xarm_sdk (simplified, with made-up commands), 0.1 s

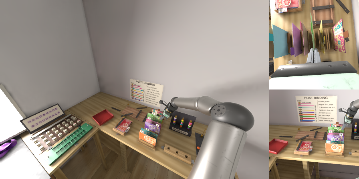R 586 -171 140, 24 29 -93, 81 -59 3, 2. Base. Camera 23 139 736, 88 -11 -46, -12 -99 0
arm.set_servo_cartesian([585.7, -171.5, 140.1, 178.2, -22.2, 54.8])
arm.set_gripper_position(12)
base.move(0.0, 0.0, 0.0)

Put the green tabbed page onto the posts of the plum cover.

arm.set_servo_cartesian([593.7, -159.4, 176.6, 178.1, -28.5, 55.4])
arm.set_gripper_position(4)
base.move(-0.1, 0.1, 0.0)
